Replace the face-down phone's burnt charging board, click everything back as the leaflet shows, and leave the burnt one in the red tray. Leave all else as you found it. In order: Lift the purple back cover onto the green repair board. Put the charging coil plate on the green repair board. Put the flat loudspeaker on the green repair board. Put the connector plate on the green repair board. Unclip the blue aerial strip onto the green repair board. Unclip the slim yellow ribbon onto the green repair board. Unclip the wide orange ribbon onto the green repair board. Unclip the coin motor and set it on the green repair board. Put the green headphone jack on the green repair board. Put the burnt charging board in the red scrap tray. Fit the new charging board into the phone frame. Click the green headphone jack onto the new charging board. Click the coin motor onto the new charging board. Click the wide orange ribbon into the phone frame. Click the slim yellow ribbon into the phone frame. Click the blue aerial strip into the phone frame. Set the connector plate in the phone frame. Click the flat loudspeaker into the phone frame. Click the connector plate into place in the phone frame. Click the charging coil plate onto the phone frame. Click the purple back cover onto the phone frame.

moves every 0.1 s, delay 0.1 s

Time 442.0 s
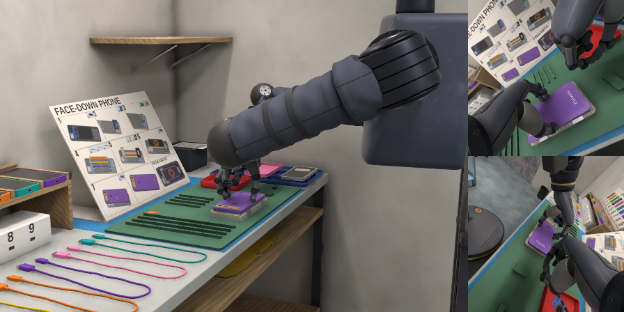C512 R513593645500600500459500409000t517540606i519551607m507544569r490541561l478540555e597556668 L504599612500600500591500459054t515488625i524419625m506419625r490460566l479461560e499551525

hold
L500501500
Lt499499501
hold
Li499500500
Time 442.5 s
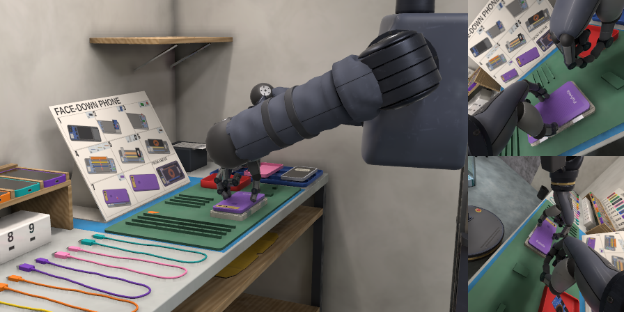C512 R513593645500600500459500409000t517540606i519551607m507544569r490541561l478540555e597556668 L504599612499600500590501457055t516488624i524419625m506418625r490460566l479461560e498551525

Lm500499501
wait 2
Lt500499499
L500502499500501500500
L500501499500502499500
Lm500500501
Lt500501500
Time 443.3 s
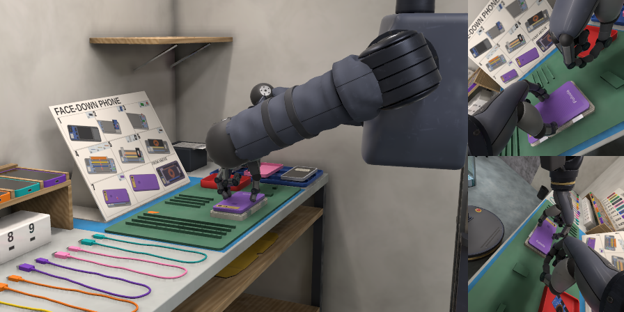C512 R513593645500600500459500409000t517540606i519551607m507544569r490541561l478540555e597556668 L504599612500600500590501456054t515487624i523419625m506418626r490460566l479461560e498551524

L500502500m500501500
L500502500499501500500
hold
hold
L500498500
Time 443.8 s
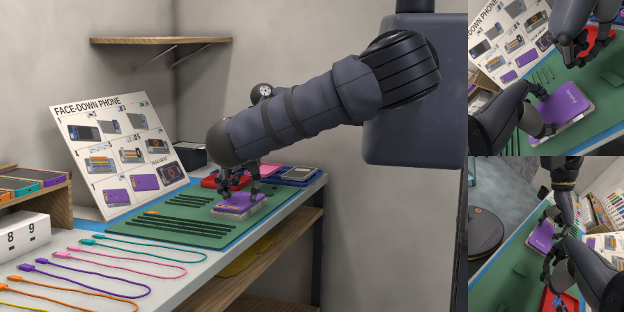C512 R513593645500600500459500409000t517540606i519551607m507544569r490541561l478540555e597556668 L504599612499600500589501455054t515488624i523419625m506418625r490460566l479461560e498551524

L500496500t500504500i500496500m500496500
L500496500t500513501i500488500m500487500
Ri501499500 L500498500500499500500t500516501i500484500m500484500
Lt500512500
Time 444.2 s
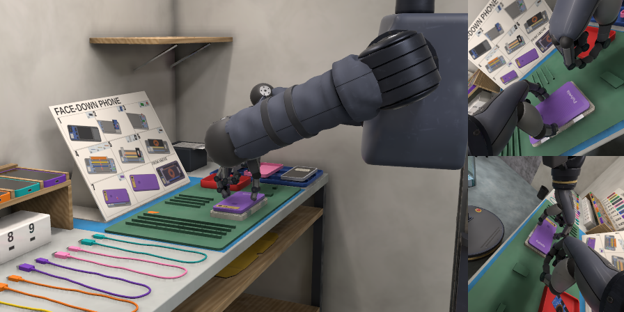C512 R513593645500600500459500409000t517540606i519551607m507544569r490541561l478540555e597556668 L504598612500600500589500455064t515493624i523414626m506413626r490460566l479461560e498550524

Rt500501499i500499499 L500499500500499500500
L499500500500498500500
hold
L500500499500499500500
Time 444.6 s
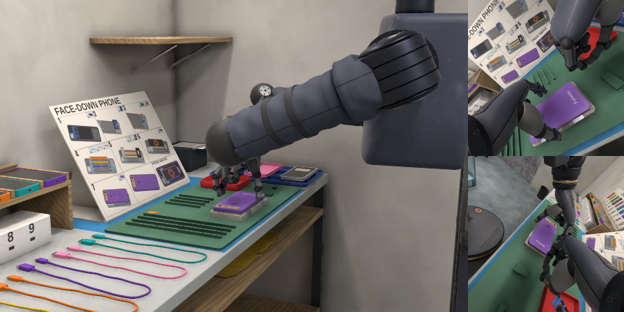C512 R513593645500600500459500409000t517539606i519551607m507544569r490541561l478540555e597556668 L503598612500600500590500457087t515504624i523402625m506402626r490460566l479461560e498550525

L500499499500499500500
Ri501498499 L500500500500498500500
hold
L500500500501499500500
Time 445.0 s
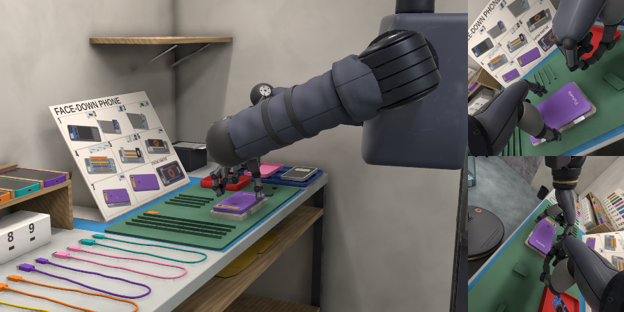C512 R513593645500600500459500409000t517539606i519551607m507544569r490541561l478540555e597556668 L503598612500600500591500459087t515504624i523402625m506402626r490460566l479461560e499550525

L500500500501499500500
Rt501502499 L500500500500499500500
L500501500
L500503500
